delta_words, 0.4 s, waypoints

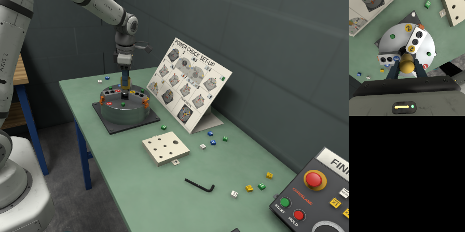R -146 450 854, 0 100 0, 6 0 -100, 39. Base. Camera 1474, 7 58 81, 99 -12 0

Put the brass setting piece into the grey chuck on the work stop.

R down 8 near 1 close 39 B500500500
